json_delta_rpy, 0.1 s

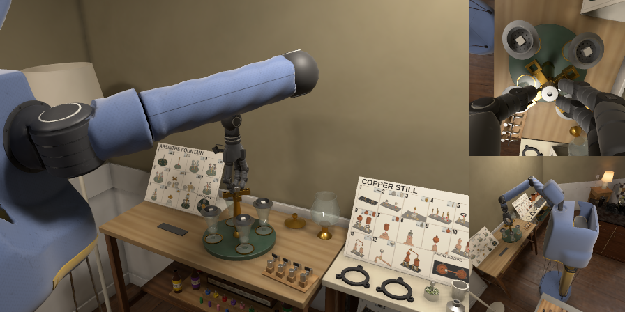R 754 -329 244, 0 0 -100, 99 -11 0, 30, tips 0 -27 176, 15 27 178, -15 26 178. Base. Camera -539 -864 891, 87 36 -35, 36 -93 -6

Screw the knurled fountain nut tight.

{"arm": {"position": {"x": -0.1, "y": -0.7, "z": -0.4}, "rotation": {"roll": 0.0, "pitch": 0.0, "yaw": 9.5}}}
